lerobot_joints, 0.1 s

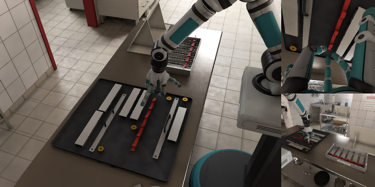R joints -8 25 116 -3 36 47, 541 57 90, 6 -3 -100, 80 -59 6, 23, tips 0 -20 147, 111 -36 131, 11 16 146, -11 16 146, -113 -36 129. Torso joints 742. Base. Camera 278 907 933, 27 -67 -69, -94 -34 -4
{"j1.pos": -7.7, "j2.pos": 25.1, "j3.pos": 116.1, "j4.pos": -3.4, "j5.pos": 35.7, "j6.pos": 46.7, "grip.pos": 15, "thumb_x.pos": 0.0, "thumb_y.pos": -19.8, "thumb_z.pos": 146.9, "index_x.pos": 111.0, "index_y.pos": -36.4, "index_z.pos": 130.8, "middle_x.pos": 11.2, "middle_y.pos": 15.8, "middle_z.pos": 146.3, "ring_x.pos": -11.4, "ring_y.pos": 15.7, "ring_z.pos": 146.5, "little_x.pos": -112.5, "little_y.pos": -36.3, "little_z.pos": 128.8, "t1.pos": 741.8, "forward.pos": 0.0, "left.pos": 0.0, "turn_left.pos": 0.0}

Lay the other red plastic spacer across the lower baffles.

{"j1.pos": -12.8, "j2.pos": 26.9, "j3.pos": 113.1, "j4.pos": -2.4, "j5.pos": 36.6, "j6.pos": 35.0, "grip.pos": 15, "thumb_x.pos": 0.0, "thumb_y.pos": -19.8, "thumb_z.pos": 146.9, "index_x.pos": 112.5, "index_y.pos": -37.0, "index_z.pos": 129.3, "middle_x.pos": 11.2, "middle_y.pos": 15.9, "middle_z.pos": 146.3, "ring_x.pos": -11.6, "ring_y.pos": 16.0, "ring_z.pos": 146.6, "little_x.pos": -111.9, "little_y.pos": -36.6, "little_z.pos": 129.5, "t1.pos": 741.8, "forward.pos": -0.1, "left.pos": -0.1, "turn_left.pos": 0.0}
